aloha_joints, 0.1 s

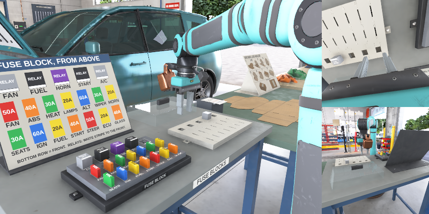R joints 41 0 101 0 79 -31, 507 -391 91, 0 1 -100, 19 98 1, 42. Camera 123 389 354, 51 -81 -28, -85 -53 1
[0.723, -0.001, 1.759, 0.008, 1.385, -0.538, 0.38]

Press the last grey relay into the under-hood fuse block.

[0.823, 0.070, 1.681, 0.001, 1.390, -0.637, 0.38]
